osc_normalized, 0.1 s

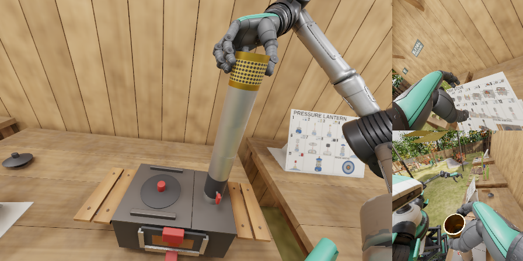R 381 -268 540, -62 39 -68, 54 84 0, 54, tips 15 11 124, 24 79 125, 6 81 125, -10 43 56, -22 42 51. L 557 418 376, 47 -1 -88, -88 0 -47, 66, tips 15 -6 124, 24 -87 125, 6 -87 125, -10 -40 66, -22 -39 60. Base. Head -31 17. Camera 195 -49 551, 71 -50 -49, -51 -85 13

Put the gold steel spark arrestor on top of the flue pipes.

[0.000, 0.000, 0.000, 0.000, 0.000, 0.000, -0.32, 0.000, -0.041, -0.007, 0.000, 0.035, 0.000, 0.000, 0.035, 0.000, 0.001, -0.008, 0.013, -0.002, -0.006, 0.007, 0.000, 0.000, 0.000, 0.000, 0.000, 0.000, -0.38, 0.000, 0.000, 0.000, 0.000, 0.000, 0.000, 0.000, 0.000, 0.000, 0.000, 0.000, 0.000, 0.000, 0.000, 0.000, 0.000, 0.000, 0.000, 0.000, 0.000]
